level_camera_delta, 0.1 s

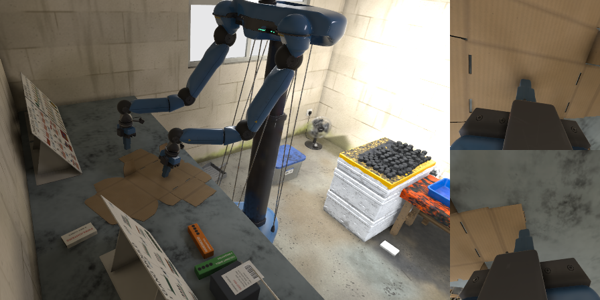R -459 847 1351, -3 100 -5, -79 1 61, 0. L -228 882 1175, -25 97 -3, -78 -18 60, 0. Base. Camera 1739, 4 52 85, 100 -8 0

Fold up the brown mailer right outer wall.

R491530520505500497501 L501512499500500499500 B500500500
